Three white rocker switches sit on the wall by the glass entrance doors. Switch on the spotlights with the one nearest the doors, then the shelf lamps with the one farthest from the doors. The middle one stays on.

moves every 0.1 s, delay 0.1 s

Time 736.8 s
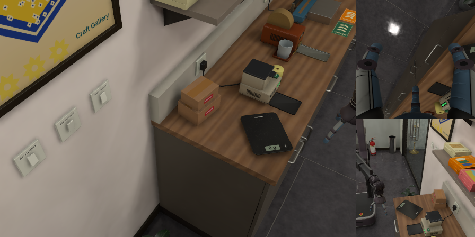C547 R661754464500600500418500557142t500418647i571541647m429541647e656693439

hold
Rt500508503i497498502m503498502
Rt500537510i482491507m517490507
Rt500569507i462482510m536479510
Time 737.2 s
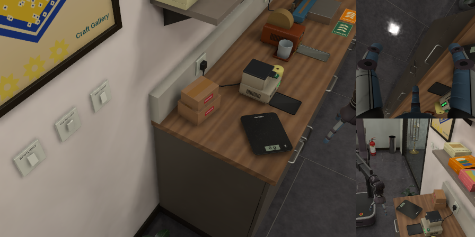C547 R661754464500600500418500557142t500419647i570541647m430541647e656693439

Rt500592489i451476507m547472507
Rt500580476i457479502m543474502
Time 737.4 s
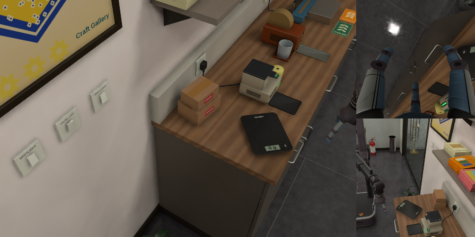C547 R661754464500600500418500557104t500452656i556534653m443533653e656693439

Rt500547478i472486499m527484499
Ri494498500m505497500
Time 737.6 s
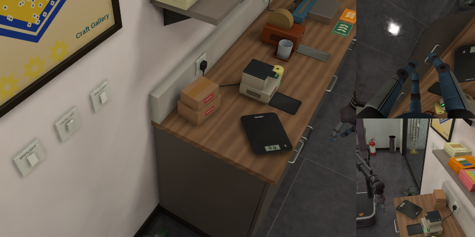C547 R661754464500600500418500557034t500511646i526519657m472516657e656693439

Rt500505496i497498499m502499499
Rt500496503i495495492m505497492
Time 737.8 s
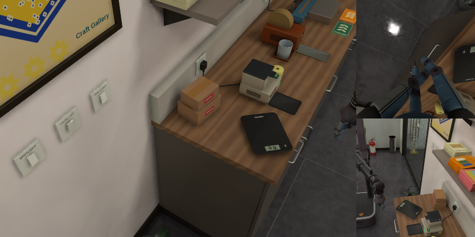C547 R661754464500600500418500557031t500529634i516514656m482510656e656693439

Rt500485509i491491474m507497473
Rt500473513i500495459m503499459
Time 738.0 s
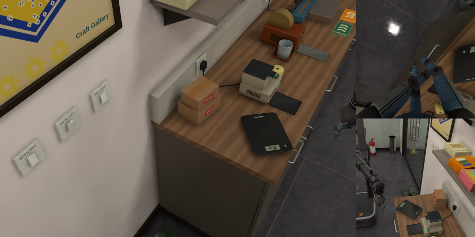C547 R661754464500600500418500557029t500529634i514513654m483509654e656693439

Ri506500464m496503462
Rt500480509i507505474m495505476
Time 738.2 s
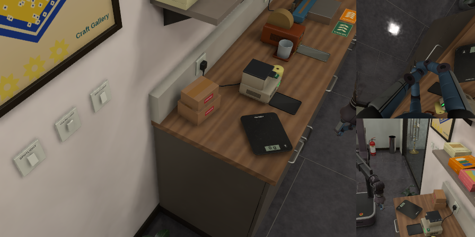C547 R661754464500600500418500557013t500522638i509504635m489505633e656693439

Rt500488505i501503486m499503488
Rt500495501i503502495m497502497
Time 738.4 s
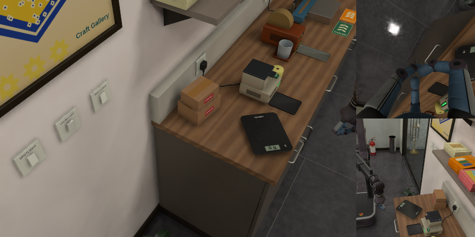C547 R661754464500600500418500557008t500505646i514507613m486508612e656693439

Rm498501498
R495500497501499500500
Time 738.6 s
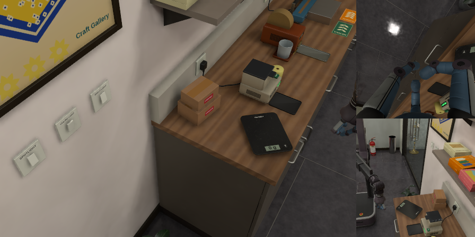C547 R661754464500600500418500557009t500502646i515508609m485509609e656693439

R486500493503497501500
R473499487506494501500
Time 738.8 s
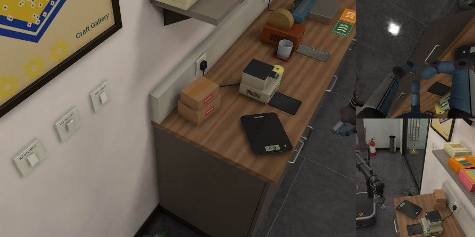C547 R661754464500600500418500557009t500500647i517509608m484510608e656693439

R462499482509492502500
R452498478511490502500
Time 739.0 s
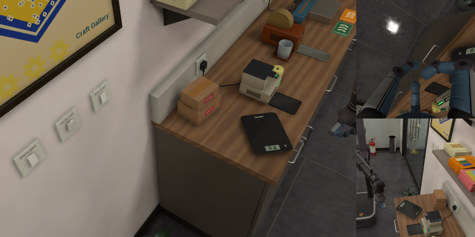C547 R657754462499600503416498555010t500500647i517509608m483510608e653693435

R445497474513489502500
R440495472514487502500
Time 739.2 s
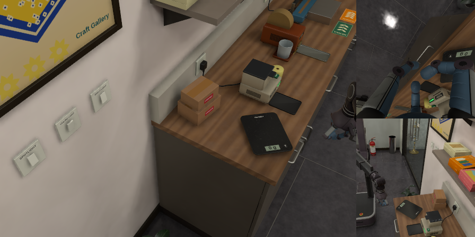C547 R649754459498600510413493549010t500500647i517509608m483510608e646693428

R439494471514487502500
R438493472514487503500
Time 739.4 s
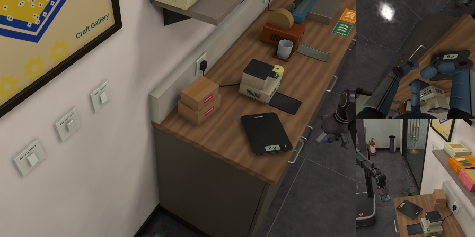C547 R638753454496598518410489542010t500500647i517509608m483510608e638693418

R439492472514488503500
R439491472514488503500
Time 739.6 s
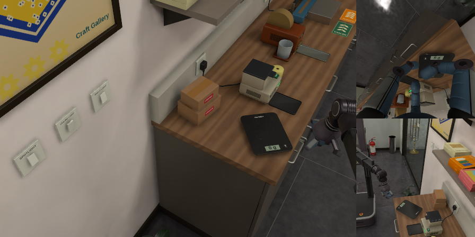C547 R627752449493596526407484533010t500500647i517509608m483510608e630693409

R440490472513488503500
R440489473513487503500
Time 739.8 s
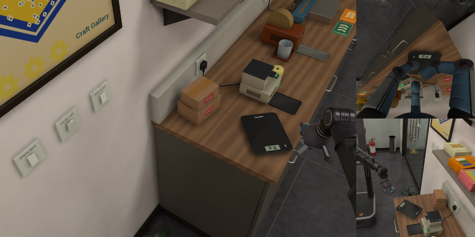C547 R616750445489594533405480525010t500500647i517509608m483510608e622693399

R440488473513488503500
R440487473513488503500
